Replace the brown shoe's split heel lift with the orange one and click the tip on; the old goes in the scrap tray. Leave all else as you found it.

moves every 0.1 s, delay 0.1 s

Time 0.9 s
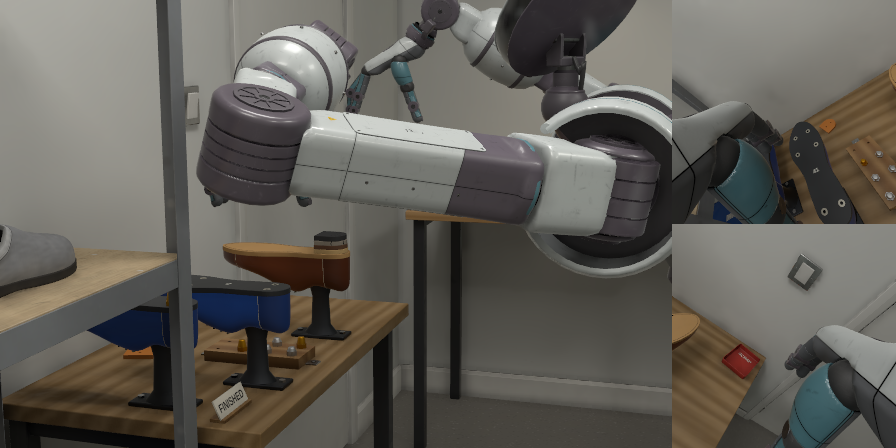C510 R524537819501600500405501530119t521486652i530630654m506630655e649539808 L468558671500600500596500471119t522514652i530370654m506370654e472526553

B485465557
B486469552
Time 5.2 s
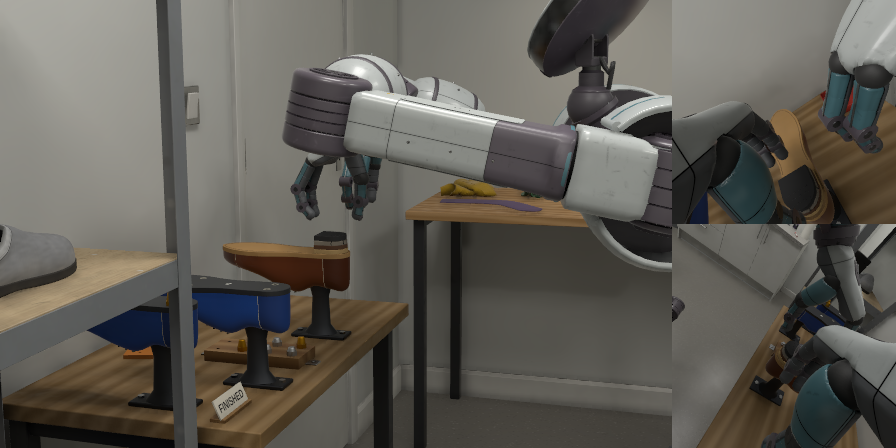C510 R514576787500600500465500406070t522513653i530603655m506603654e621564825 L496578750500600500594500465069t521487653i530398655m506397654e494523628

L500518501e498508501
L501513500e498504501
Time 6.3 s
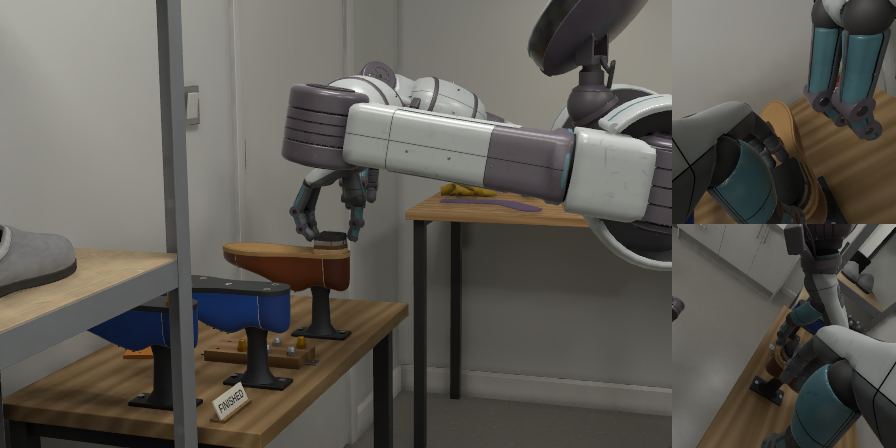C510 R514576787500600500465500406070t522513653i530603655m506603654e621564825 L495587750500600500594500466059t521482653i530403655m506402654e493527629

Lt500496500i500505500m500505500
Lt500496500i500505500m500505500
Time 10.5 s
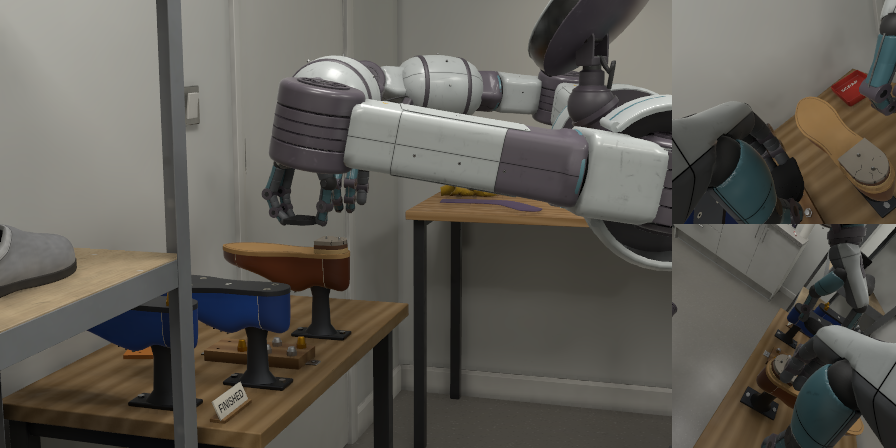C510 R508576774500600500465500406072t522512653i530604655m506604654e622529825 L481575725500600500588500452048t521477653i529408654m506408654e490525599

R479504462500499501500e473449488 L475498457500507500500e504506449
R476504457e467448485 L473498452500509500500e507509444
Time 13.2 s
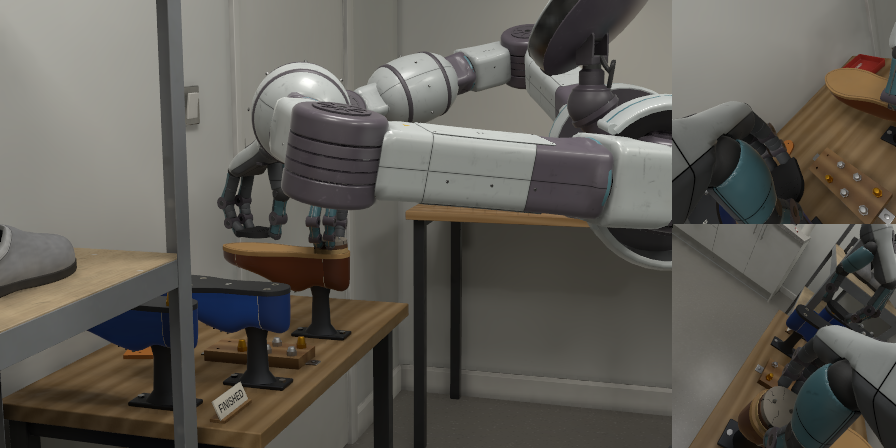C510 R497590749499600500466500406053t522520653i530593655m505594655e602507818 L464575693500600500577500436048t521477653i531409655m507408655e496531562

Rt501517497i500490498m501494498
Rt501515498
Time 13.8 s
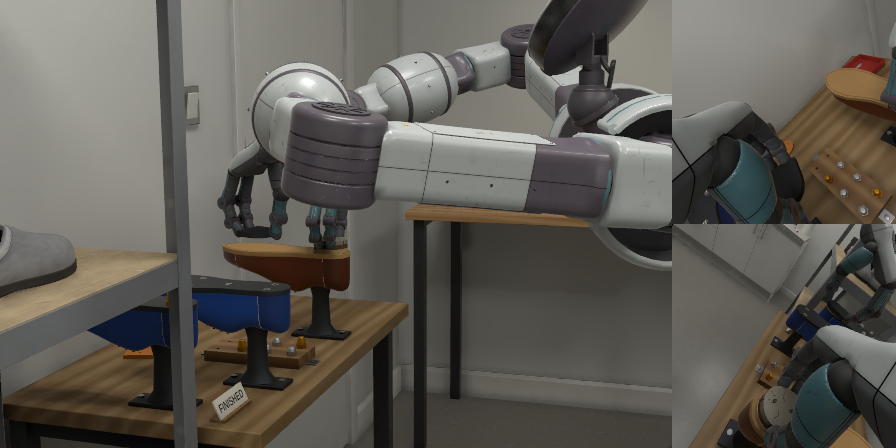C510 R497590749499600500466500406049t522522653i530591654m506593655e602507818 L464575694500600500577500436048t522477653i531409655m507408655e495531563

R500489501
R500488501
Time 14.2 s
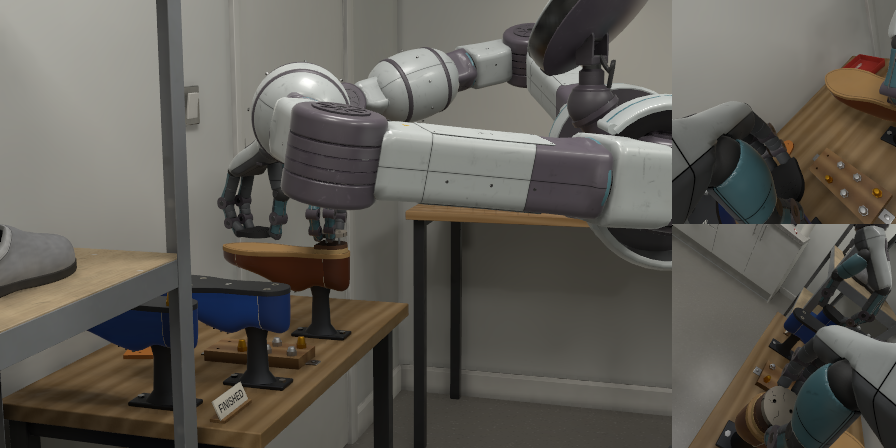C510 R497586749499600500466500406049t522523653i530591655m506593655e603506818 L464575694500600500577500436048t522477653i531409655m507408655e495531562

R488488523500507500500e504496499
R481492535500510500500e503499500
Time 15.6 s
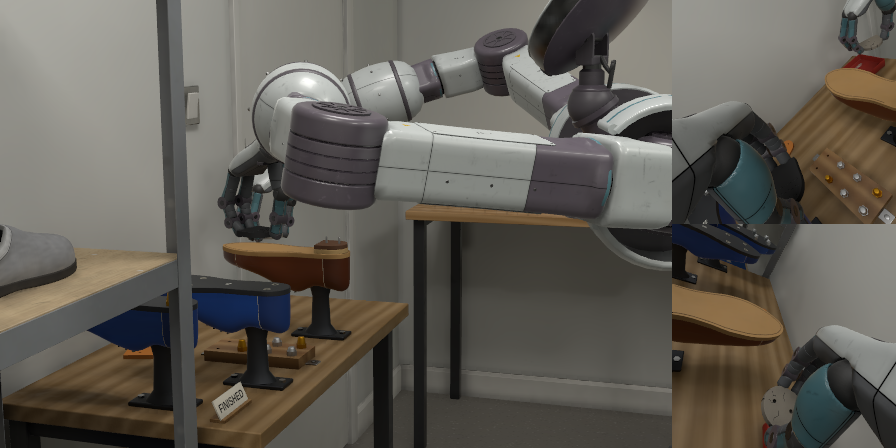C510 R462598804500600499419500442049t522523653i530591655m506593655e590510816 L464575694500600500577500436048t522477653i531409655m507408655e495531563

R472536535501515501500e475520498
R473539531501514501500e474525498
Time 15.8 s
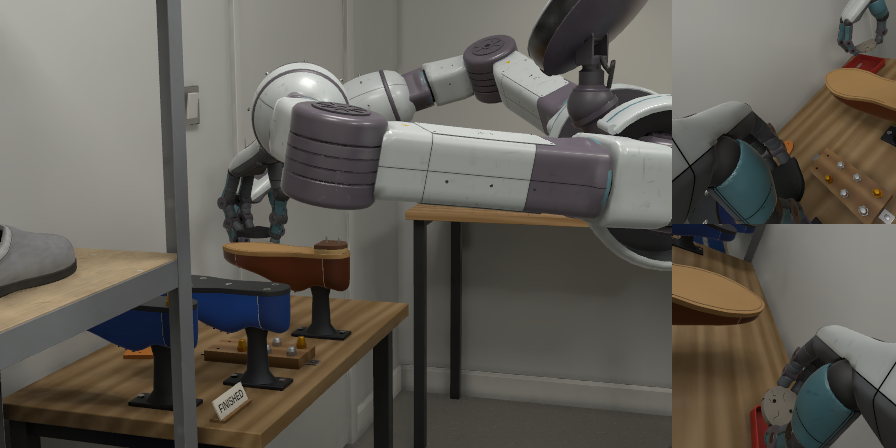C510 R456605812501600499413500451049t522523653i530591655m506593655e584513816 L464575694500600500577500436048t522477653i531409655m507408655e495531563

R475540527501513501500e476527498
R478538522501512501500e477524497
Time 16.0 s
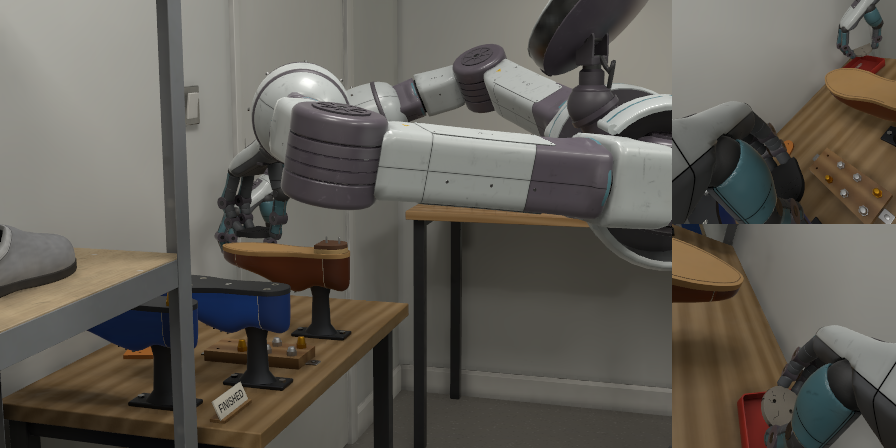C510 R451613818500600499409500459049t522523653i530591655m506593655e579518815 L464575694500600500577500436048t522477653i531409655m507408655e495531563

R485532515501510501500e484516497
R492525508501506501500e490509497
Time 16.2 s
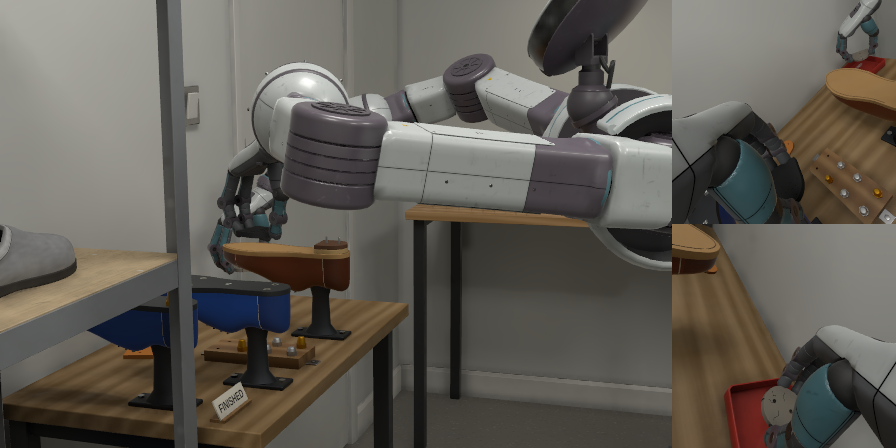C510 R447620822501600499406500467049t522523653i530591655m506593655e574523815 L464575694500600500577500436048t522477653i531409655m507408655e495531563

R496515502501503501500e495504498
R499508500
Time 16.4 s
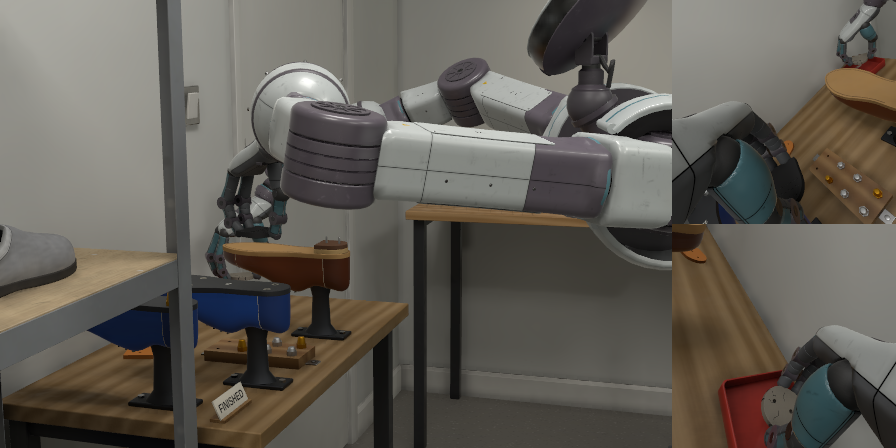C510 R446624824500600500405500470049t522523653i530591655m506593655e571525814 L464575694500600500577500436048t522477653i531409655m507408655e495530563

R500502500
hold
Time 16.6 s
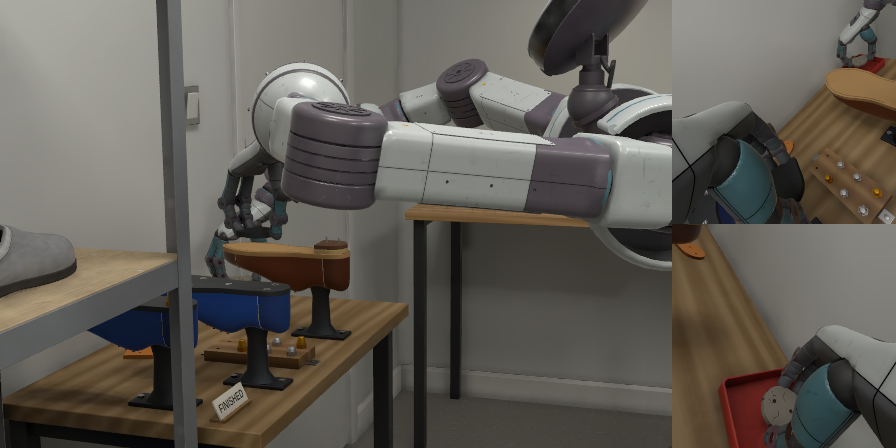C510 R445626824500600500404500470049t522523653i530591655m506593655e571526814 L464575694500600500577500436048t522477653i531409655m507408655e495531563

hold
R502506498500501500500
R504511497
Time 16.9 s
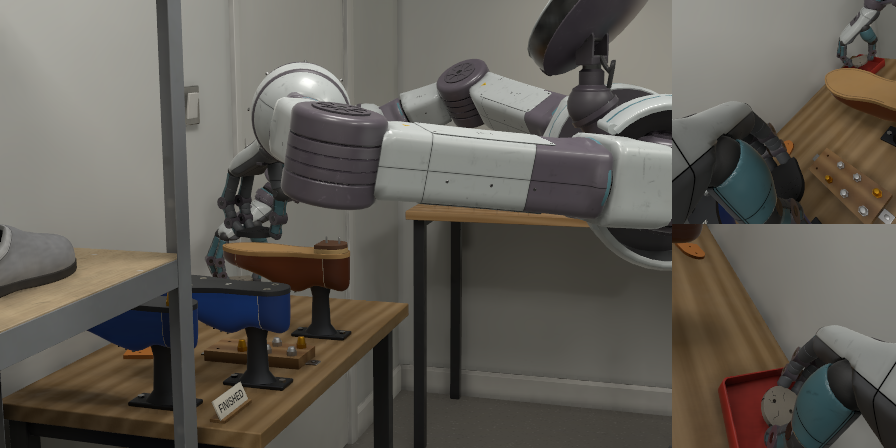C510 R446626824500600500404500471049t522523653i530591655m506593655e571526814 L464575694500600500577500436048t522477653i531409655m507408655e495531563

R505515497500502500500
R503515498
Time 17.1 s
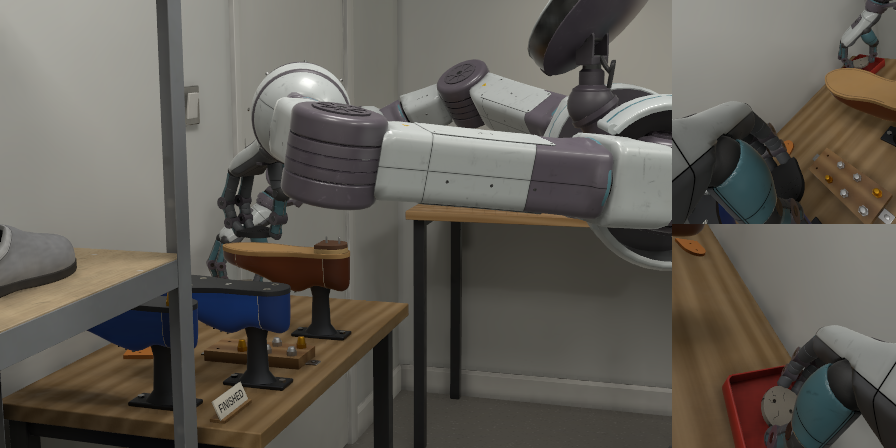C510 R447628823500600500404500472049t522523653i530591655m506593655e571526814 L464575694500600500577500436048t522477653i531409655m507408655e495531562

R502514499
R500511500
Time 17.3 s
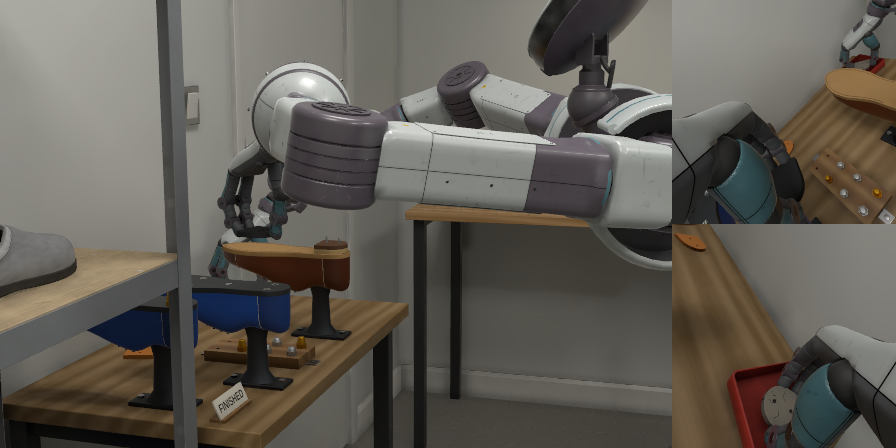C510 R447631823500600500404500473049t522523653i530591655m506593655e571527814 L464575694500600500577500436048t522477653i531409655m507408655e495531562

R500506500
hold
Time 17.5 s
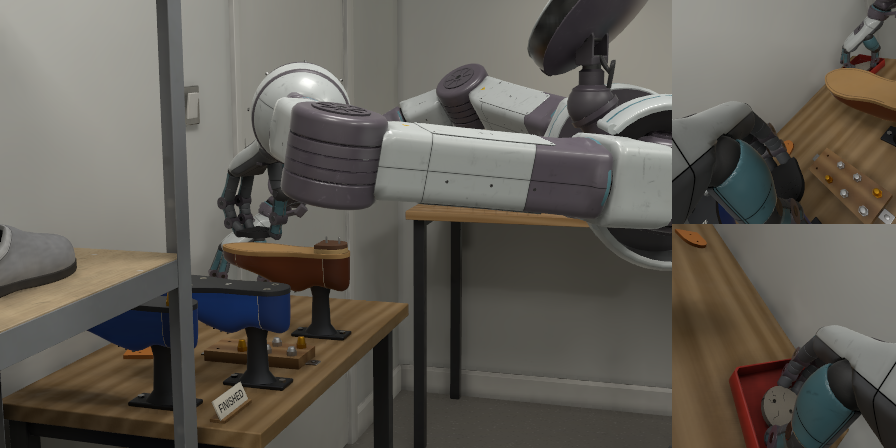C510 R447633823500600500404500473049t522523653i530591655m506593655e571528814 L464575694500600500577500436048t522477653i531409655m507408655e495531562

hold
R500499500
hold
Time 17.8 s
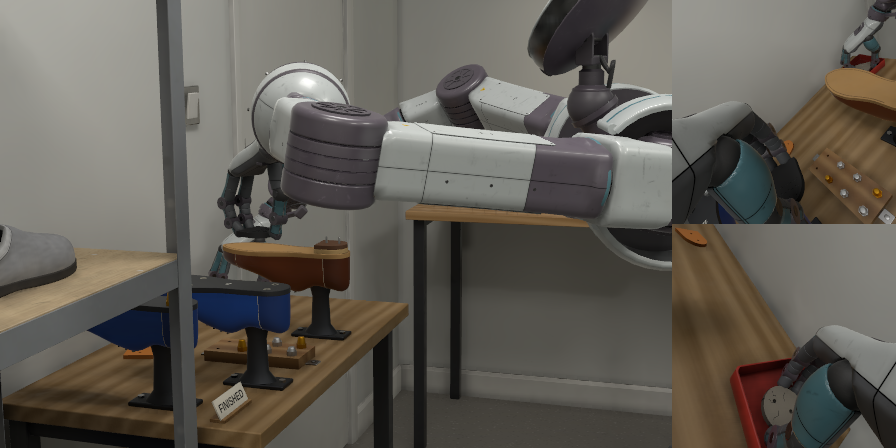C510 R447634823500600500404500473049t522523653i530591655m506593655e571529814 L464575694500600500577500436048t522477653i531409655m507408655e495531562

Rt501508499i500494499m500496499
Rt501500500i500499500m500499500
R500499500t500499500i500501500m500501500e503504502
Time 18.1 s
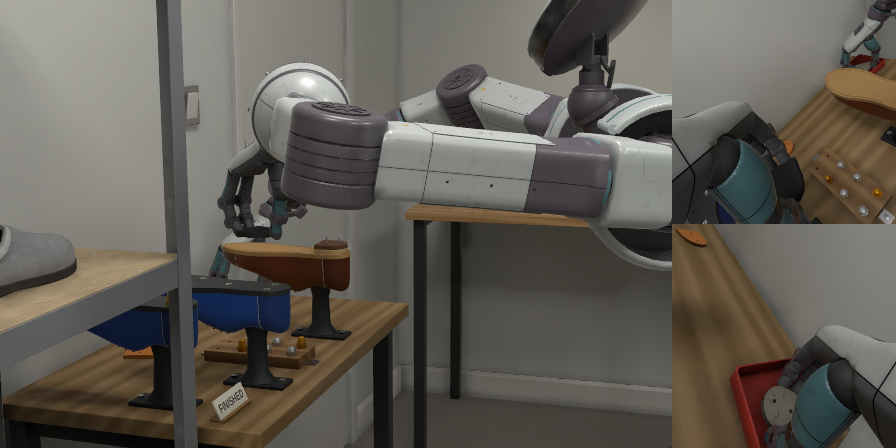C510 R447634823500600500404500473050t522522653i530591655m506593655e571529814 L464575694500600500577500436048t522477653i531409655m507408655e495531563

Re504507503
R500499500t499500500i500501500m500502500
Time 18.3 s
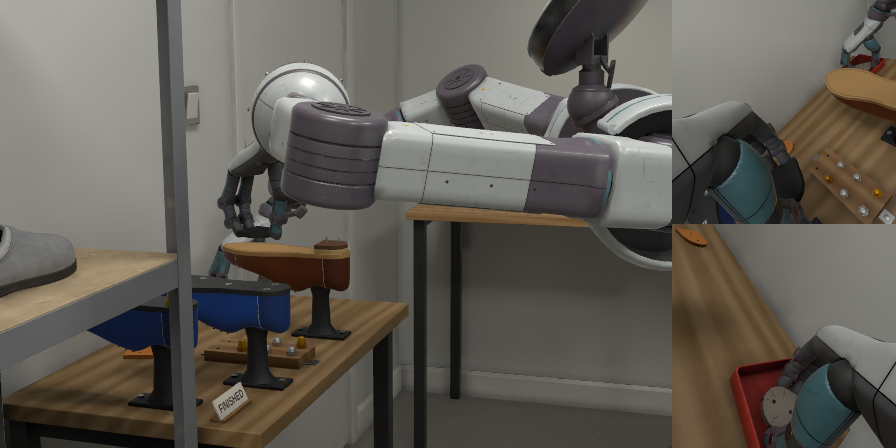C510 R447633823500600500404500473052t522520653i530592655m506593655e571529815 L464575694500600500577500436048t522477653i531409655m507408655e495531563

Ri500501500
R500494500t500496500i500506500m500505500
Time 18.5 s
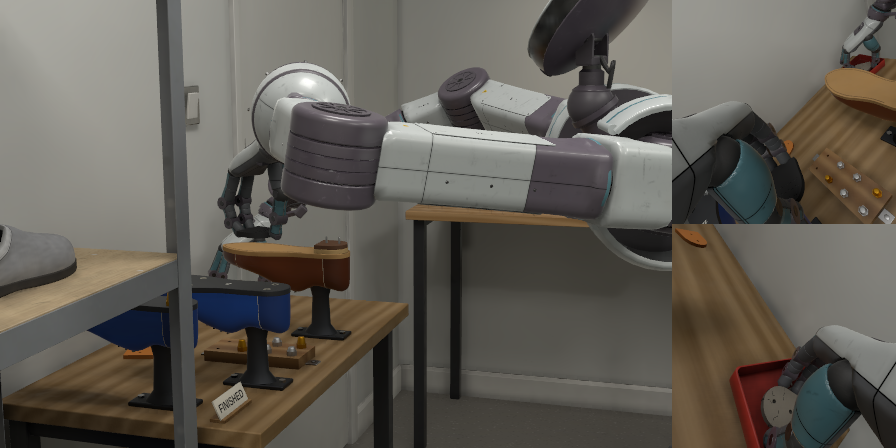C510 R447633823500600500404500473053t522520653i530593655m506594655e572530815 L464575694500600500577500436048t522477653i531409655m507408655e495531563

R500487500t500495500i500506500
R499479498t500497500
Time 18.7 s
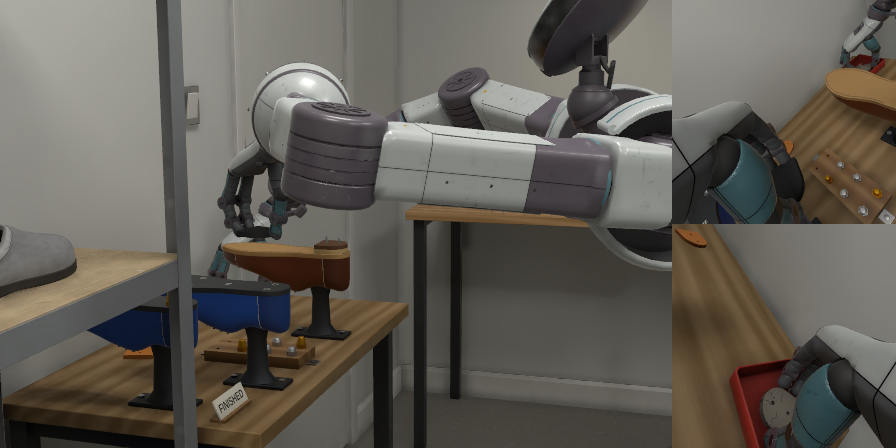C510 R447633823500600500404500473056t521519653i530595655m506596655e572530815 L464575694500600500577500436048t522477653i531409655m507408655e495531563

R497475494
R492475484500498500500
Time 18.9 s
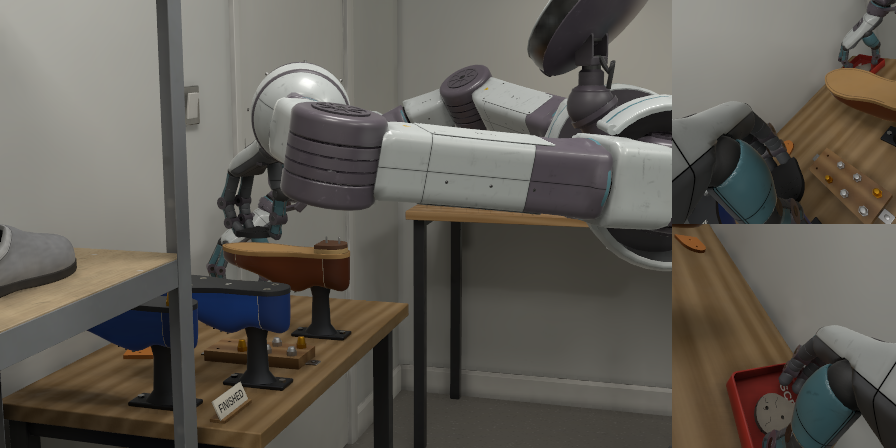C510 R447629822500600500404500473063t521516653i530599655m506599655e573528815 L464575694500600500577500436048t522477653i531409655m507408655e495531563

R484478470500495500500
R476484458500493500500
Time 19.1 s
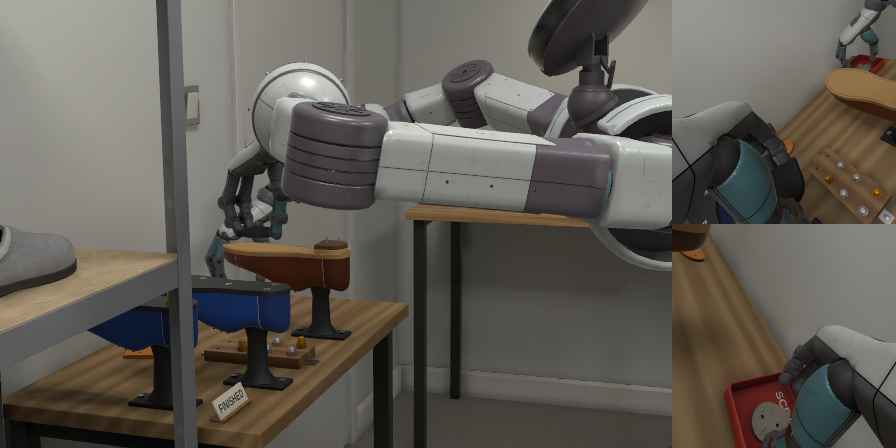C510 R446624820500600500404500472063t521516653i530599655m506599655e573526815 L464575694500600500577500436048t522477653i531409655m507408655e495531563

R473490450500491500500t500501500e472490485
R473495446500490500500
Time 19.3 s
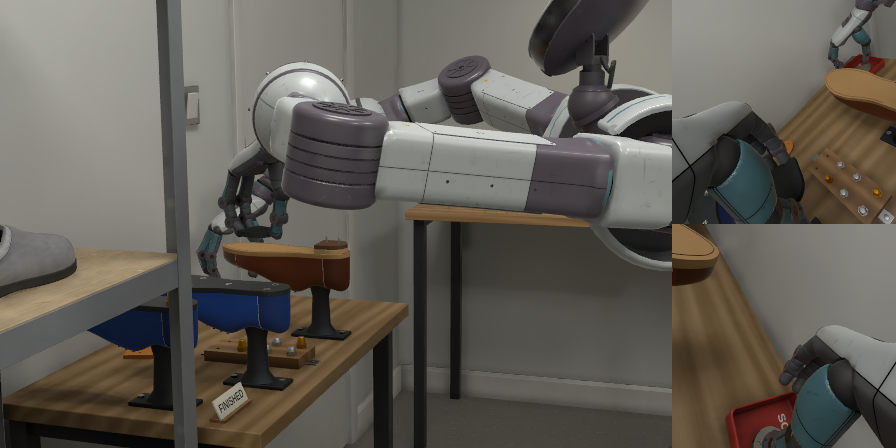C510 R442620812499600500405499467063t521516653i530599655m506599655e570523813 L464575694500600500577500436048t522477653i531409655m507408655e495531563

R473496445500490500500 Lt508446478m500521492
R473498445500490500500
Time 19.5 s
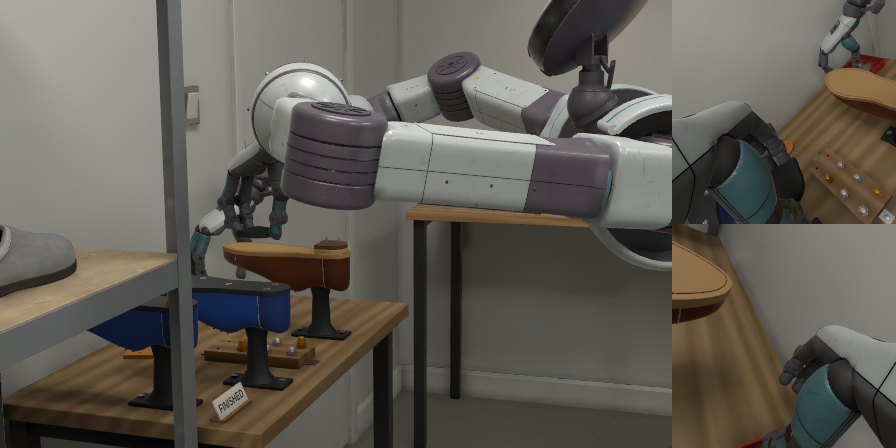C510 R436619801500600500408500461062t521517653i530599655m506599655e564522809 L464575694500600500577500436048t522477653i531409655m507408655e495531563

R474499445500490500500
R474500444499490500500
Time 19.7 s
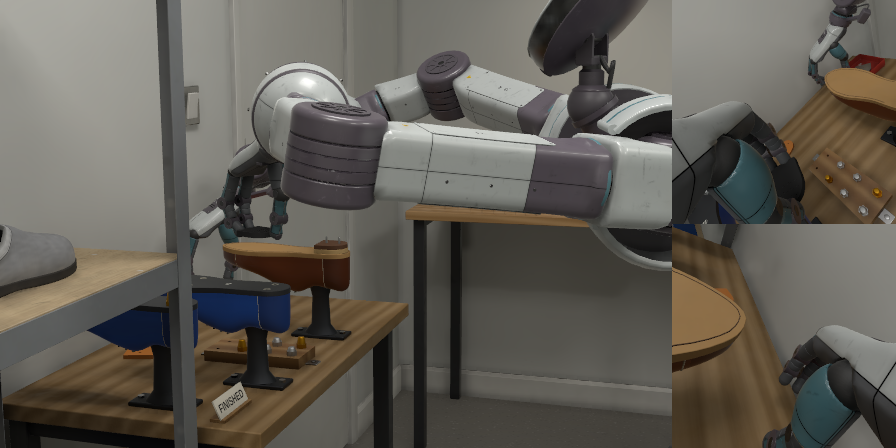C510 R431618791500600501411500455062t521517653i530599655m506599655e557521806 L464575694500600500577500436048t524477653i531409655m506408654e495531563

R474501444499490500500e471509481
R475501444500490500500e472512481
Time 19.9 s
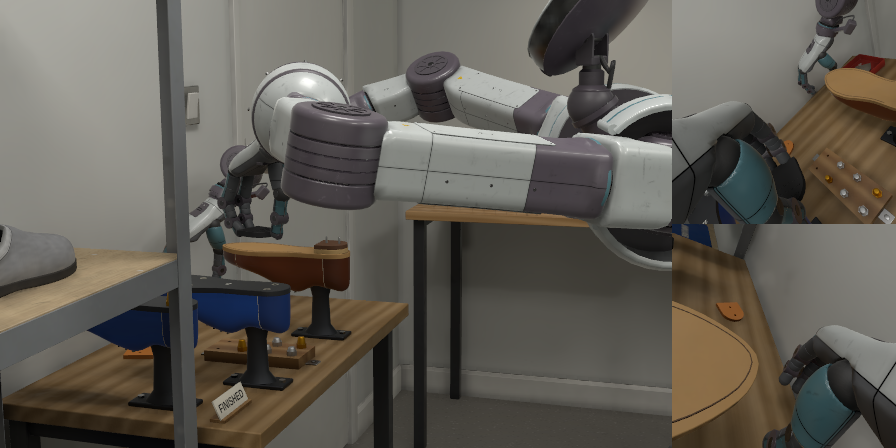C510 R426618779500600500414500448062t521517653i530599655m506599655e551522802 L464575694500600500577500436048t524477653i530409655m506409654e495531563

R476502444500490500500e472516481
R476502444500490500500e471515478 Lt504446479
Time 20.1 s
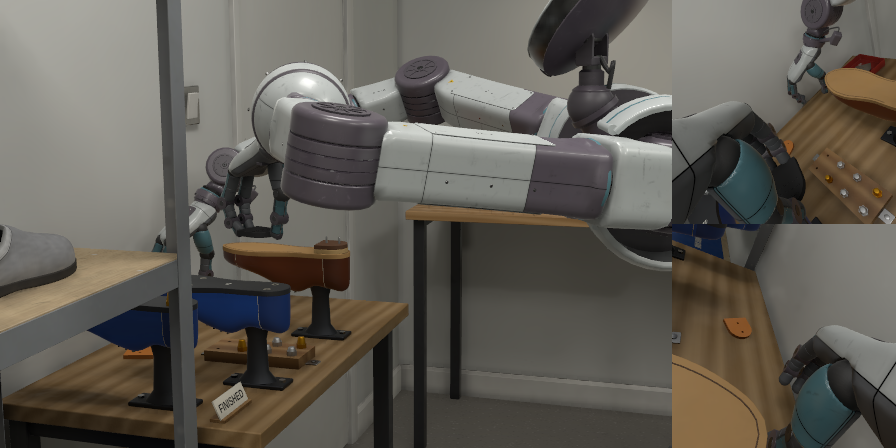C510 R421619768500600500418500443062t521517653i530599655m506599655e545524798 L464575694500600500577500436048t524477653i530409655m506409654e495531563

R476503445500491501500e470511475
R477505444500492501500e470513474
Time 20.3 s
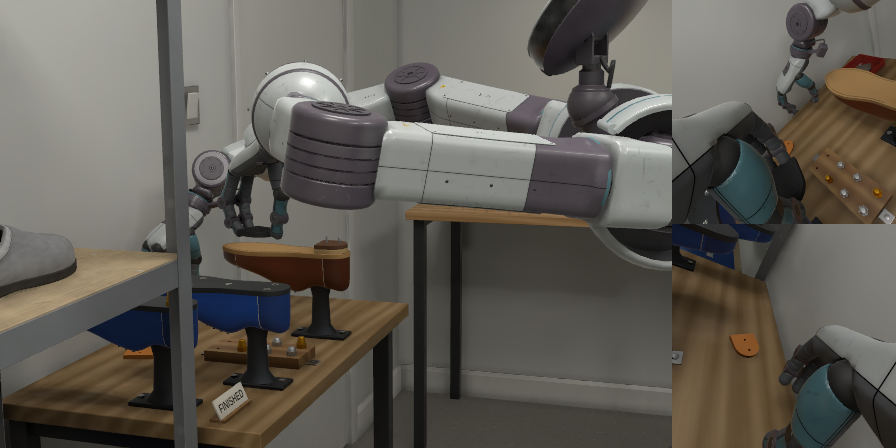C510 R416619757500600500422500437062t521517653i530599655m506599655e539527794 L464574694500600500577500436048t524477653i530409655m506409654e496530563

R476504444499494501500e473514473
R480507448499496500500e473514473
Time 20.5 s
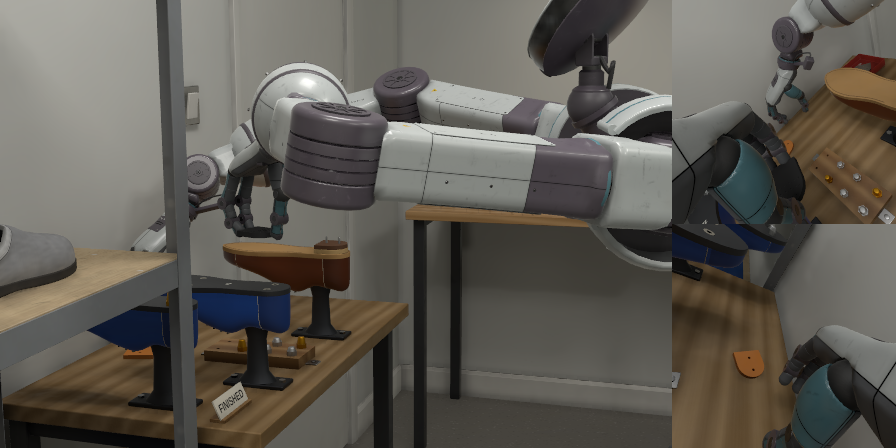C510 R411620746500600501426500433062t521517653i530599655m506599655e533529788 L464575694500600500577500436048t524477653i530409655m506409654e495531563

R482508456 L500499500
R487510469
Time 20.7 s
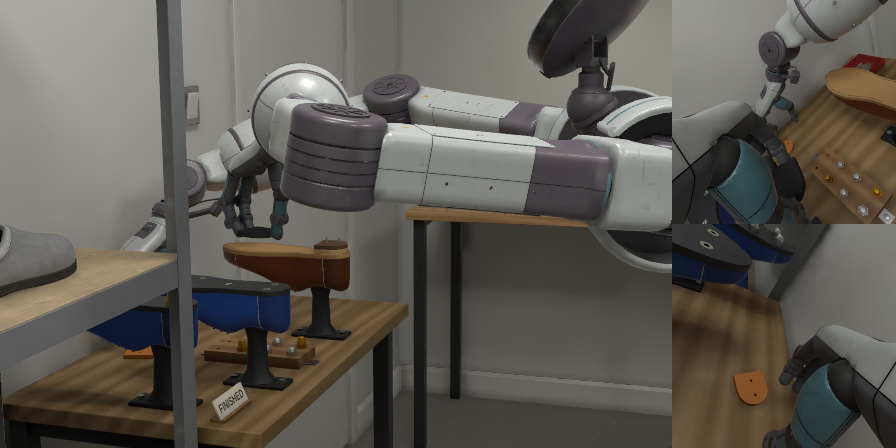C510 R407621735500600500428500430062t521517653i530599655m506599655e527532782 L464575694500600500577500436048t524477653i530409655m506409654e495531563

R494513481
R497511493
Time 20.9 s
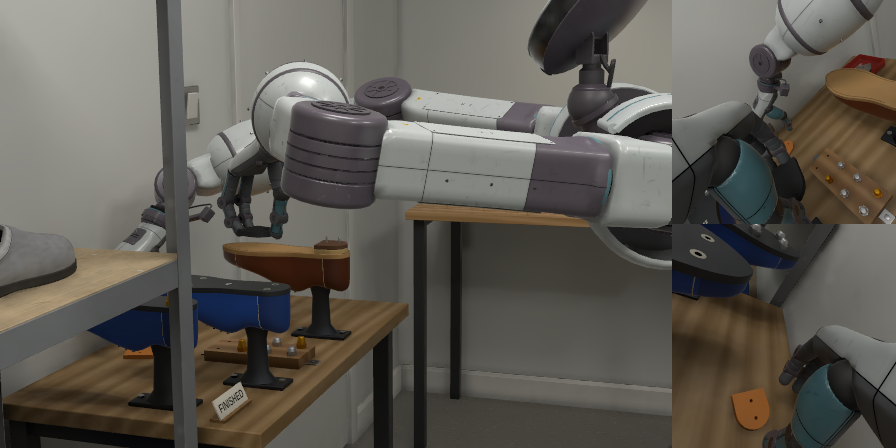C510 R404623728500600500429500430062t521517653i530599655m506599655e524534778 L464575694500600500577500436048t524477653i530409655m506409654e496530563

hold
hold
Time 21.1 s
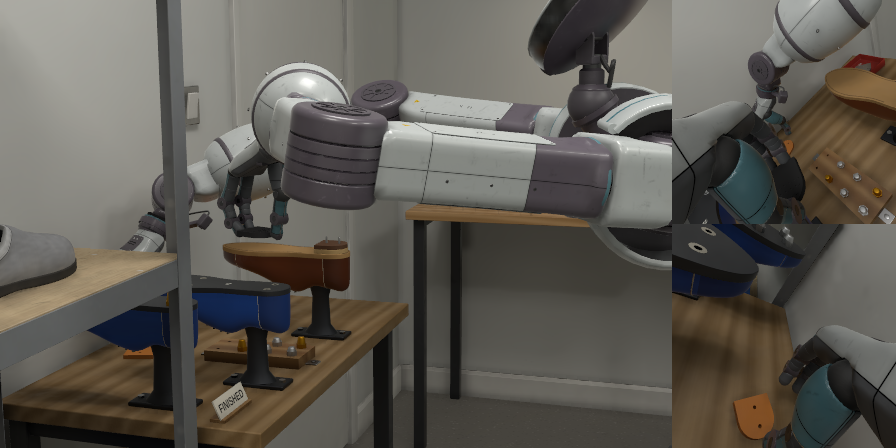C510 R404625726500600500429500430062t521517653i530599655m506599655e523535776 L464575694500600500577500436048t524477653i530409655m506409654e496531562

Lt503446479m500520494
hold
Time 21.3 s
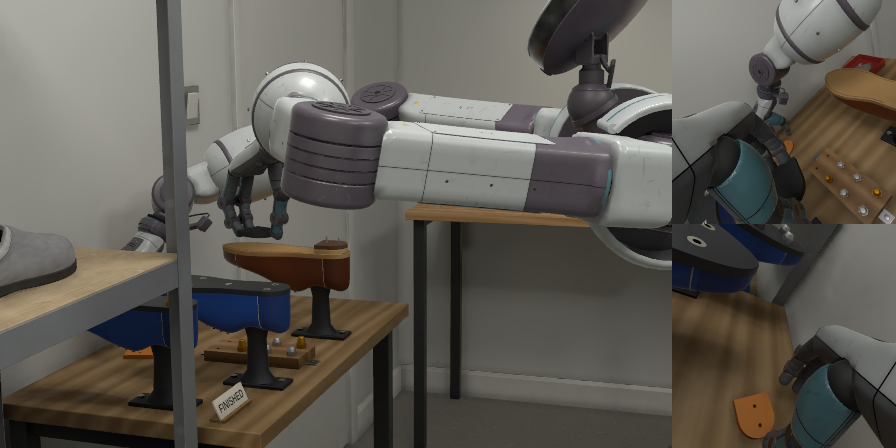C510 R404626726500600500429500430062t521517653i530599655m506599655e522535777 L464575694500600500577500436048t524477653i530409655m506409654e496531562

R501501499t500502500i500498500m500498500
R503504496t500501500i499500500m500499500
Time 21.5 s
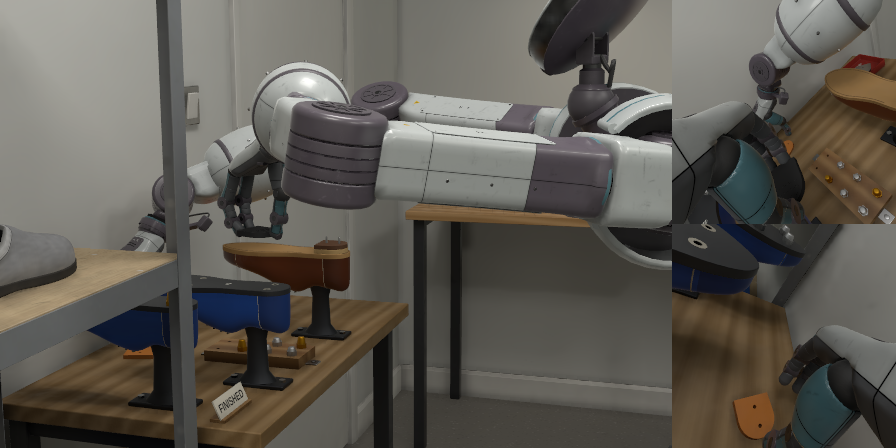C510 R404626726500600500429500430062t521517653i530599655m506599655e523535777 L464575694500600500577500436048t522477653i530409655m506408654e496530562

R506508493t501512499i500493500m500495499
R508511492t500501500i500499500m500498500
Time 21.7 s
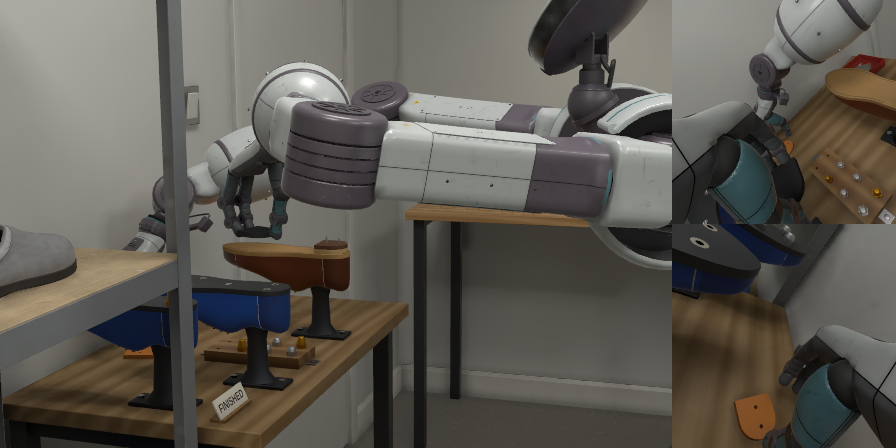C510 R404626725500600500429500430060t522518653i530598655m506598655e523535777 L464575694500600500577500436048t522477653i530409655m506408654e496531562

R508513492t500503500i500497500m500498500
R506513494t499497500m500499500
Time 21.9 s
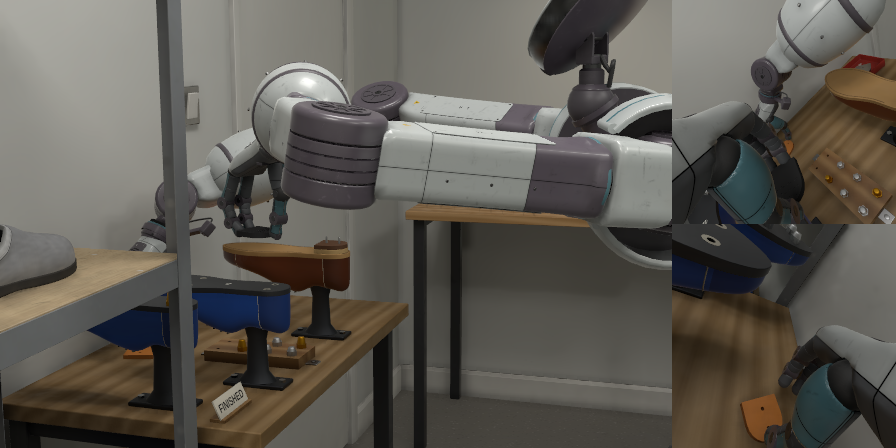C510 R406628723500600500428500430051t522524653i530595655m506596654e523535777 L464575694500600500577500436048t522477653i530409655m506408654e496531562

R504512496i500499500
R501510498
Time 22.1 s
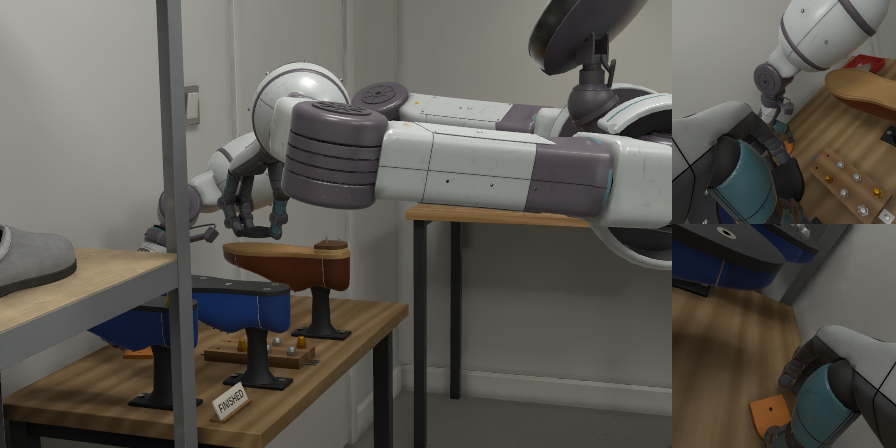C510 R407631722500600500429500430053t522522653i530595655m506595655e523536777 L464575694500600500577500436048t522477653i530409655m506408654e496531562

R500509499
hold
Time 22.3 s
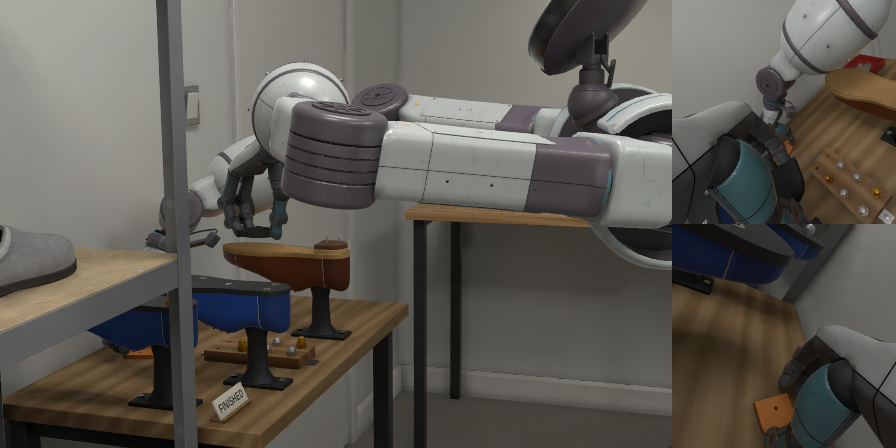C510 R407633722500600500429500430053t521521653i530595655m506595655e523537777 L464575694500600500577500436048t522477653i530409655m506408654e496531562

hold
hold
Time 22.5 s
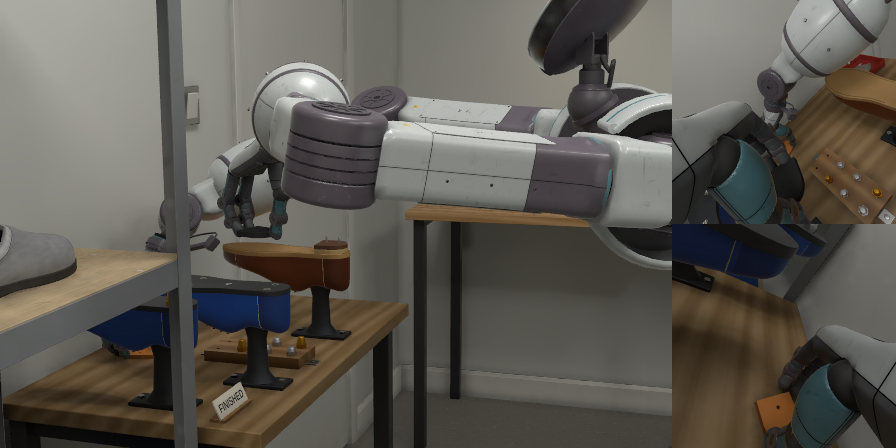C510 R407634722500600500428500430054t521521653i530595655m506595655e523537777 L464575694500600500577500436048t522477653i530409655m506408654e496531562

hold
Rt500501500
Rt500503500i500496500m500496500
Rt500505500i500495500m500495500
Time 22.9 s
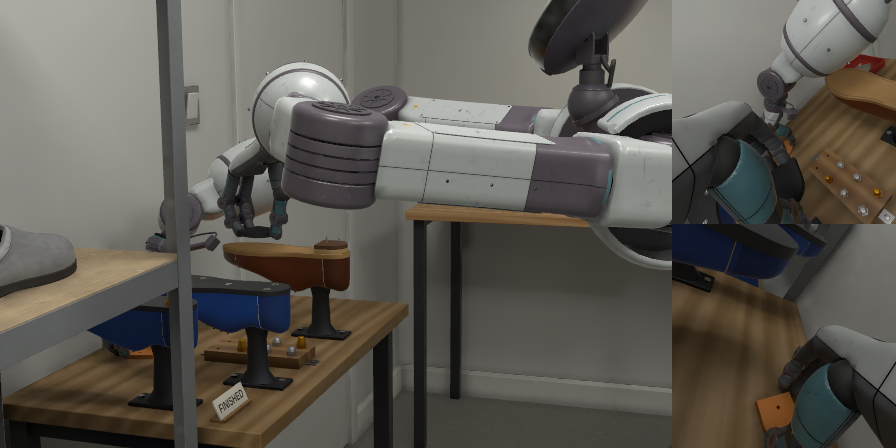C510 R407634722500600500428500430053t521521653i530595655m506595655e522537777 L464575694500600500577500436048t522477653i530409655m506408654e496531562

Ri500495500m500495500
Rt500504500i500495500m500495500
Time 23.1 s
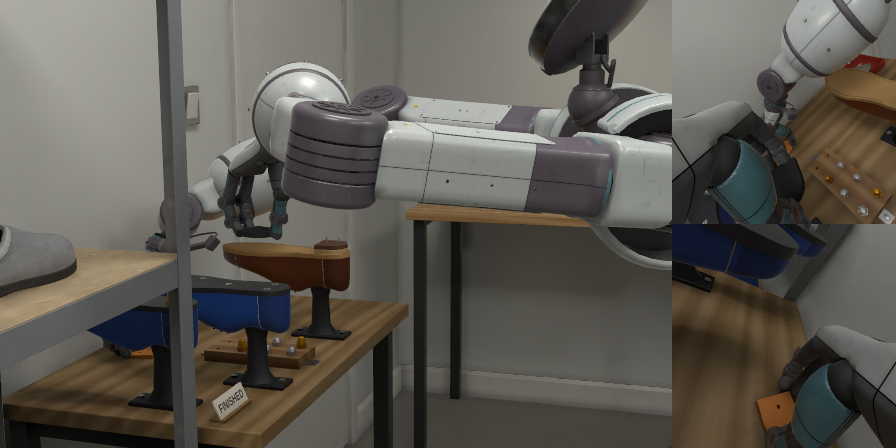C510 R407634722500600500428500430048t521523653i530591655m506592655e522537777 L464575694500600500577500436048t522477653i530409655m506408654e496531562

Rt500504500i500495500m500495500
Ri500495500m500500499
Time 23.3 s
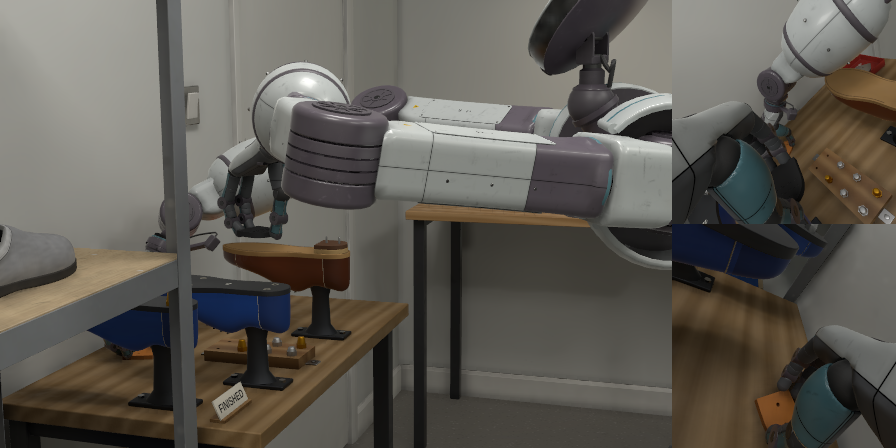C510 R407634722500600500428500430044t521525653i530589655m506589655e522537777 L464575694500600500577500436048t522477653i530409655m506408654e496531562

Rt500505500i500494500m500501500
Rt500504500i500494500
